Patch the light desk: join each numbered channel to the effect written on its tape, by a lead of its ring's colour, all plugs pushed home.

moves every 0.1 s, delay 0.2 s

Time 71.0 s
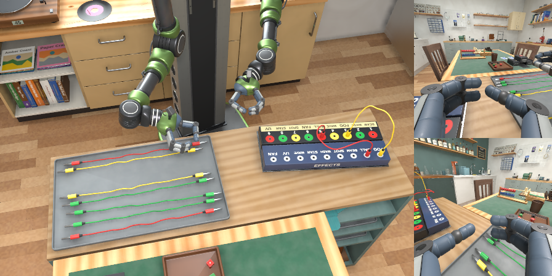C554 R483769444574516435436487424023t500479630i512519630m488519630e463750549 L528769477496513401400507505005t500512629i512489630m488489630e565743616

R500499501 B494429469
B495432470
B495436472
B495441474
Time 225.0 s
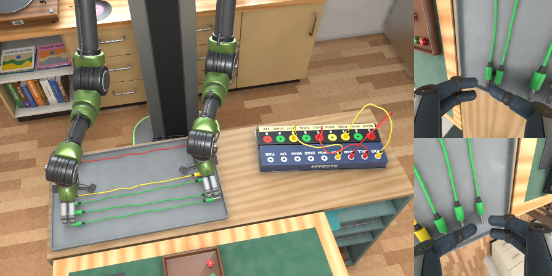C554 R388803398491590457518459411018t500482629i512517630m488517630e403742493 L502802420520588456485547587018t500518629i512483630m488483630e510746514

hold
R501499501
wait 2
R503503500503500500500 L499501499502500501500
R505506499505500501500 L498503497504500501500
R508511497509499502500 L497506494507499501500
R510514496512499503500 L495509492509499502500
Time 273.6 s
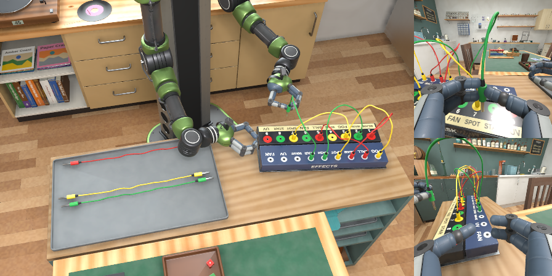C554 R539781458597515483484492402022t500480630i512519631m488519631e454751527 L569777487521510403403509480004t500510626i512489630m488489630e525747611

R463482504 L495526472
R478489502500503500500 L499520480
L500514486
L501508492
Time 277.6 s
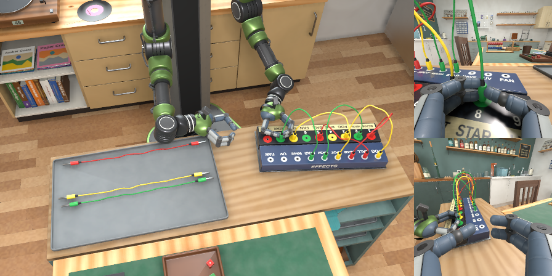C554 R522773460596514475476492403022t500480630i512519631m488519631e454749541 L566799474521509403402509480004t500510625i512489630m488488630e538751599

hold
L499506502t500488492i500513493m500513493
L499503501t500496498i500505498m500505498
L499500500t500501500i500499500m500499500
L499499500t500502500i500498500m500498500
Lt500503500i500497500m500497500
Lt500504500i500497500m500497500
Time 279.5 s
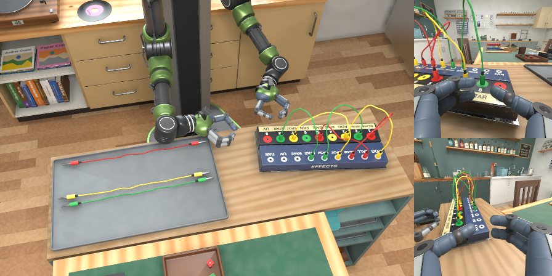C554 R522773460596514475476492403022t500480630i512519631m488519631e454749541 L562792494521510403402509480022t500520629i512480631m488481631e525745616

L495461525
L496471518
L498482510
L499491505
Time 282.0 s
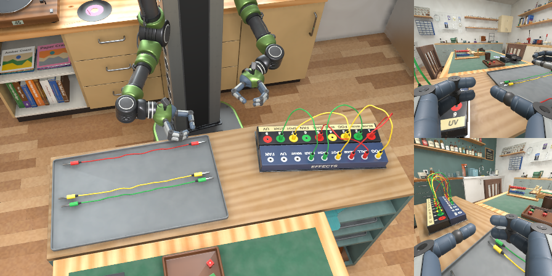C554 R482773462580514441442492419022t500480630i512519631m488519631e449749562 L534774492483510402402509518022t500520629i512480631m488481631e532737619

B497505458
B498503473
B499502487
hold
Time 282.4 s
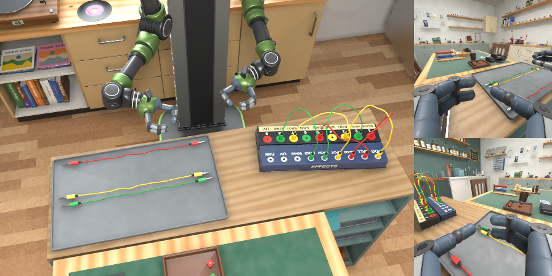C554 R466773467569514429430492429022t500480630i512519631m488519631e450749572 L522774489468510406406509533022t500520629i512480631m488481631e541737615

hold
R496503494500500503500t500502500i500498500m500498500 L498500498501502499500t500498501i500503500m500502500
R491507486501499506500t500503498i500498499m500498499 L497501496503506497500t500498499i500503499m500502499
R482515473502498512500t500501500i500498500m500498500 L494502491506511494500t500498501i500502500m500502500
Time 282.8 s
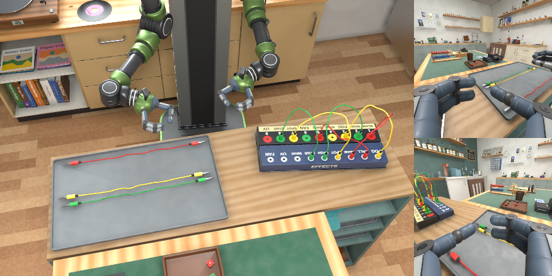C554 R464773468568514428428492431022t500480630i512519631m488519631e450749573 L520774488466510407407509535022t500520629i512480631m488481631e542737614

R474522460503497517500 L492505487509515491500t500496498i500503499m500503499
R466528449504497522500 L489506482512519488500t500500501i500501500m500501500
R460532443504496525500 L487508480514521485500
R456533441505496527500 L486509478515522482500i500499500
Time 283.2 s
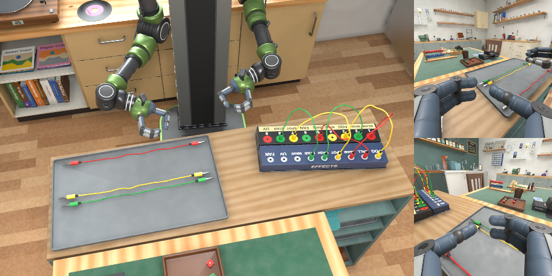C554 R460777462567522429430486430019t500482630i512517631m488517630e447751566 L519774486458516411411511544017t500517629i512483630m488483630e542740610

R453532441505495529500 L485511476516521480500t500501500
R450530443506494530500 L483513474516520478500
R447528445506493531500 L480516471517519476500
R443524448507493532500 L477520467516518474500
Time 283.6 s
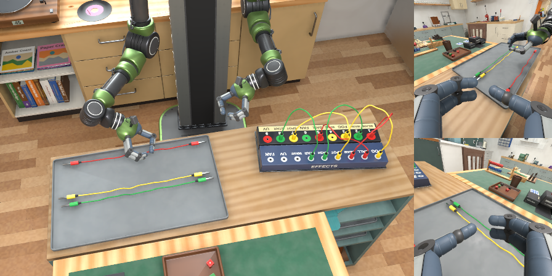C554 R447788444562542433439471426019t500481630i512517631m488517631e438752547 L514778480444536426425517564017t500518630i512483630m488484630e546746595

R440520452507492533500 L473523463516517471500
R437515459508492534500 L470527460515514469500
R434510467508491535500 L467529458514512466500
R432506476509490535500 L467529458511510464500
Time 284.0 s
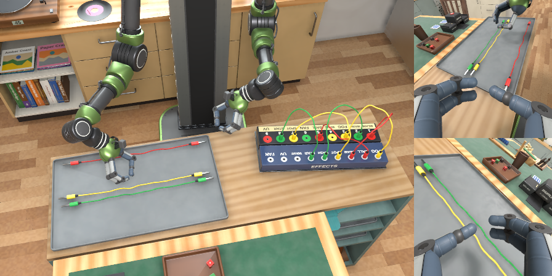C554 R430797428549564441457459419019t500481630i512517631m488517631e429747526 L507785471444562445445521581018t500518629i512483630m488484630e551751573

R431503485510489535500 L469528459509508463500
R430502495511489535500 L473525463506505462500
R431502503512489535500 L478522468504502462500
R434503510512490534500 L483517474501500463500
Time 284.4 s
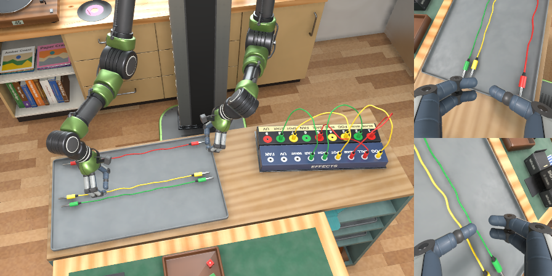C554 R409801419529583452481455412019t500481630i512517631m488517631e423739510 L498795458466586461464526589018t500518629i512483630m488484630e546750547

R439503514512491531500 L489512480499499466500
R451503515510492526500 L494508486498499472500
R464503513507494519500 L497504491497498479500
R479502509504497512500 L499502496498499487500
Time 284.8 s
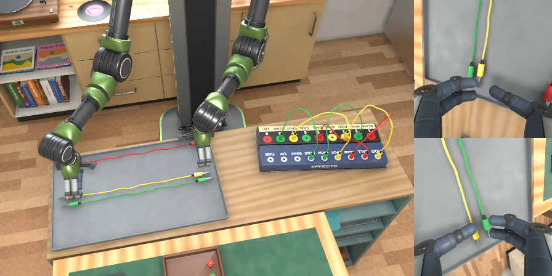C554 R388802420502593464506464407019t500481630i512517631m488517631e420735504 L493802449501593465478535591018t500518629i512483630m488484630e534744531

hold
R496500504501500503500
L501499501
hold
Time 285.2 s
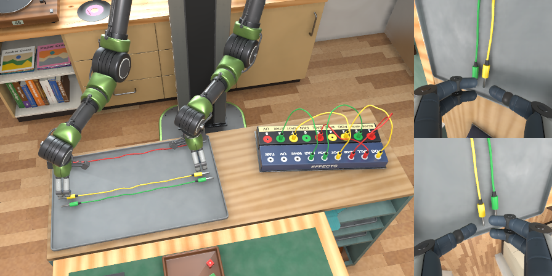C554 R378803423488595470516472405019t500481630i512517631m488517631e420734503 L492803446519591463483540590018t500518629i512483630m488484630e528741526

R501499501
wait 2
R501498501
L501499501
R501498501
hold
R501498501 L501499501
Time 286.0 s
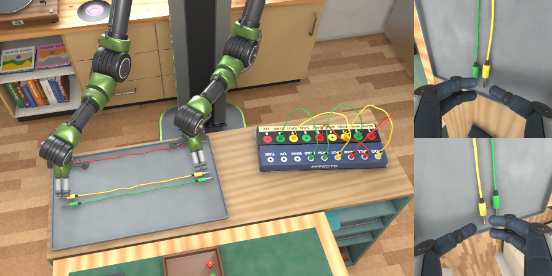C554 R378803423487595470516473405019t500481630i512517631m488517631e420734503 L492803446519591463484540590018t500518629i512483630m488484630e528741526

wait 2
R503502501501500500500 L500503500502500501500
R505506500 L498507498505500501500
R507512498503500500500 L496512495508500502500
R509516497504500501500 L494516493511500502500
R510518496504499501500 L493519493512500502500
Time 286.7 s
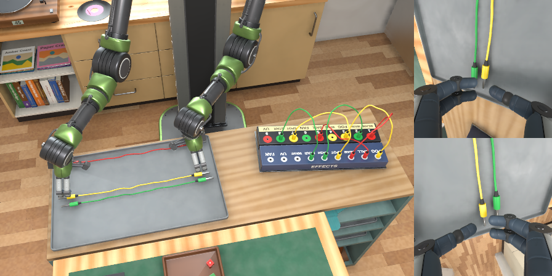C554 R379804423487595471516473405019t500481630i512517631m488517631e420734503 L492804446519592465483538591018t500518629i512483630m488484630e528740525

R510519497504499501500 L493519494513500502500
R508515501504500501500 L494515499511500502500
R505510505 L496510504509500502500
R503505509503500501500 L497506510506500502500
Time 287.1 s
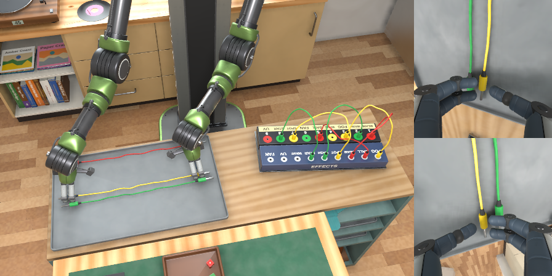C554 R381810422487596475517478404019t500481630i512517631m488517631e420731498 L490810444517596477483526595018t500518629i512483630m488484630e524734516

R501502511503500501500 L498503513504500502500
R500501511505500501500 L498501513505500502500
R500501509507500501500 L499501511507500501500
R500501504510500501500 L499502505510500502500
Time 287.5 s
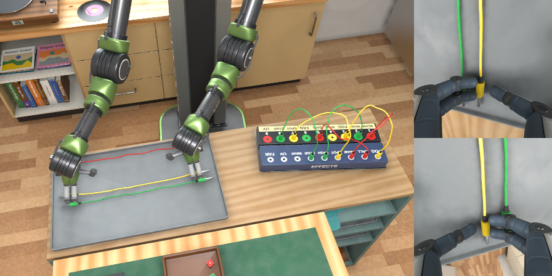C554 R382812424486597479517481403018t500482630i512517631m488517631e421731497 L488812446515597484482519597018t500518629i512483630m488484630e522730512

R500502500512500502500 L501502501512500502500
R501501499t500499500
L502500500506500501500
hold
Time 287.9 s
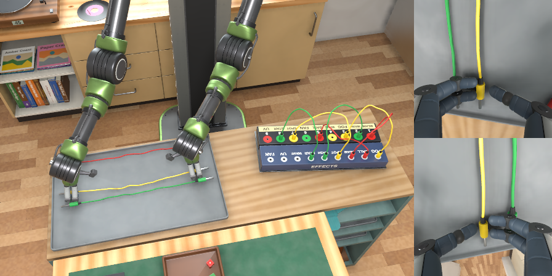C554 R382813425485598489517492402018t500482629i512517631m488517631e420726492 L488813448514599493482509598018t500518629i512483630m488484630e521727508

hold
R501499502500500500500t500500501 L501499501
hold
Lt500500501
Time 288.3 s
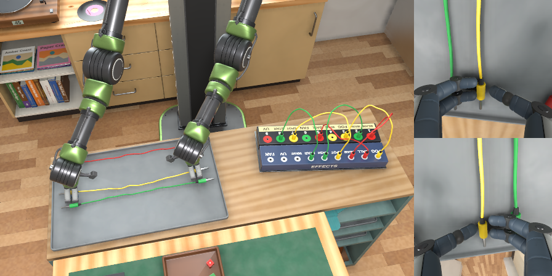C554 R382813425484598492517495402018t500482629i512517631m488517631e419721487 L488813448513599497482505598018t500518629i512483630m488484630e520722503

hold
Rt500503501i500496500m500496500 Lt500496500i500504500m500504500
Rt500504501i500495500m500495500 L500500501t500495500
R501500501t500505500i500495500m500495500 Lt500495500i500505500m500505500
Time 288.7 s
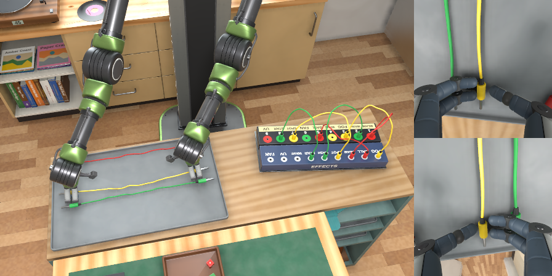C554 R382813425484598492517495402018t500482629i512517631m488517631e419720487 L488813448513599497482505598018t500518630i512483630m488484630e520722503

Rt500505500i500495500m500495500 L500500501t500495500i500499500m500505500
R501501500t500505500i500495500m500495500 L500501501t500497500m500505500
Rt500503498i500497498m500497498 Lt500496498i500503499m500502499
R501502501t500512492i500491495m500492495 L501502501t500488492i500510496m500508495
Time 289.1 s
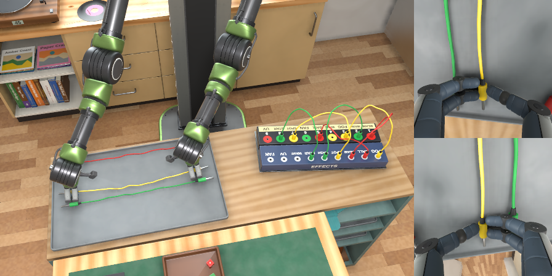C554 R382813425484598492517495402009t500486630i512512631m488512631e418720487 L488813448513599497482505598009t500513630i512486630m488488631e519721502

Rt500519485i500486490m500486490 Lt500481485i500517491m500514490
Rt500520484i500484490m500484490 Lt500481484i500516491m500516490
Rt500519486i500484490m500483489 Lt500482486i500517490m500517489
Lm500517490
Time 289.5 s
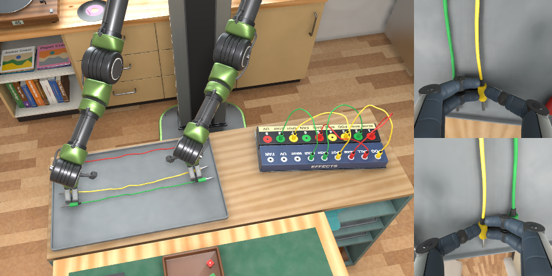C554 R382814425484598492517495402005t500489626i512511630m488511630e418719486 L488814448513599497482505598005t500510626i512487630m488488630e519720502

Rt500517489 Lt500484489
Rm500483490
hold
hold
R501497502499500500500 L500497502498500500500
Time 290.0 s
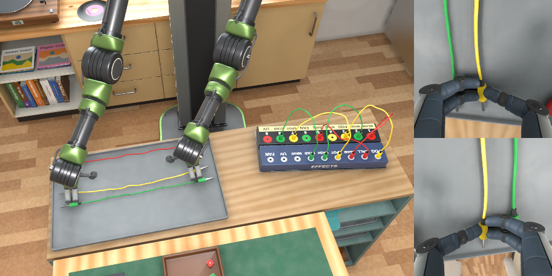C554 R382814425484598492517495402004t500490625i512511630m488511630e418719486 L488814448513599497482505598004t500509625i512488630m488488630e519721502

R502493502497500500500 L499493502495500499500
R506487501494500499500 L499486501490499499500
R511480500490501497500 L500480500487498500500
R524477495488502493500t500514491i500486491m500485491 L505476497487494505500
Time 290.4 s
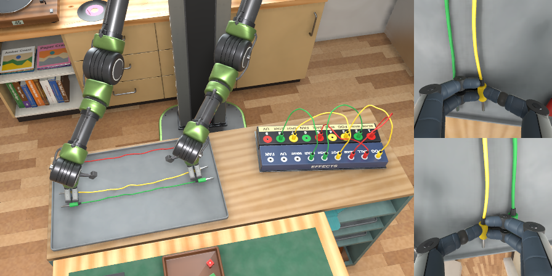C554 R382813425484598491517494402004t500490625i512511630m488511631e419721487 L487813447513599495482508598004t500509625i512488630m488488630e520723504

R538477489486503488500t500511494i500488493m500488493 L510474493489491510500
R554480480485504483500 L518473489492486517500
R566482474485505479500t500512493 L524473485494484522500
R574483473485505476500 L530469486494482526500
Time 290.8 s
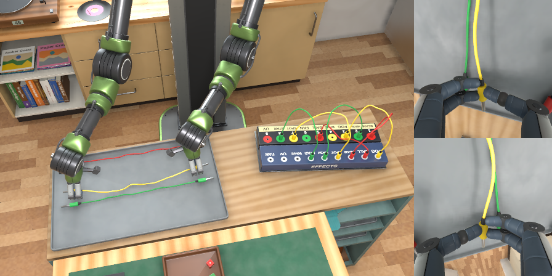C554 R389807423491597479514480403004t500490626i512511631m488511631e422731497 L488806446509598483476519595004t500509625i512488630m488488630e525733514

R578482475486505474500t500514491i500486491m500486491 L535464489494482528500
R581481481487505473500t500516489i500485490m500484490 L541456495492481528500
R581479486488505471500t500518487i500483489m500483489 L545450500490481528500
R581477492490505470500 L550444506487482527500
